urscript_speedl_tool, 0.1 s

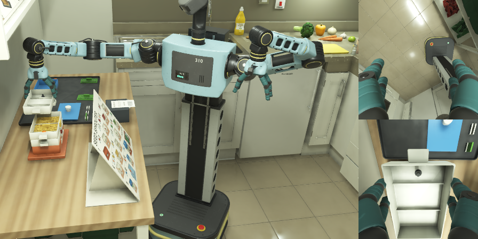R -590 739 1508, -1 100 0, 99 0 16, 106, tips 19 -61 132, 19 62 132, -19 62 132, -19 -61 132. L 313 602 1319, 0 100 0, -89 0 45, 112, tips 19 66 131, 19 -66 131, -19 -66 131, -19 66 131. Base. Camera 927, 2 49 87, 100 -4 0

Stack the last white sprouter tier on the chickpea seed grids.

speedl(in_tool([-0.255, 0.063, -0.010, -0.03, 0.01, -0.03]), a=5) # right
rq_move(47) # right
set_thumb([0.000, 0.000, 0.000]) # right
set_index([0.000, 0.000, 0.000]) # right
set_middle([0.000, 0.000, 0.000]) # right
set_ring([0.000, 0.000, 0.000]) # right
speedl(in_tool([0.000, 0.000, 0.000, 0.00, 0.00, 0.00]), a=5) # left
rq_move(0) # left
set_thumb([0.000, 0.000, 0.000]) # left
set_index([0.000, 0.000, 0.000]) # left
set_middle([0.000, 0.000, 0.000]) # left
set_ring([0.000, 0.000, 0.000]) # left
set_base([0.000, 0.000, 0.00])
